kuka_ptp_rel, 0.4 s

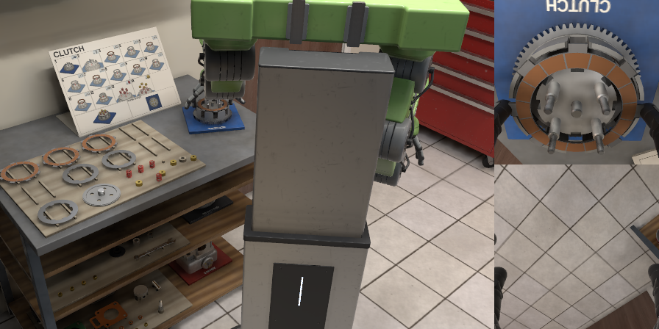R joints 20 -40 65 92 109 160 -1, 350 -297 85, 0 0 -100, 0 100 0, 126, tips 18 -74 147, 18 74 147, -18 74 147, -18 -74 147. L joints 10 48 1 51 135 126 52, 655 297 69, -1 0 -100, -28 96 0, 126, tips 18 98 131, 18 -104 128, -18 -66 146, -18 66 146. Torso joints 730. Base. Camera -1082 102 976, 83 3 -55, 6 -100 3

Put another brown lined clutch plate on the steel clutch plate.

L: PTP_REL {A1 -0.06, A2 0.98, A3 -2.24, A4 -2.14, A5 3.15, A6 -5.32, A7 3.21}
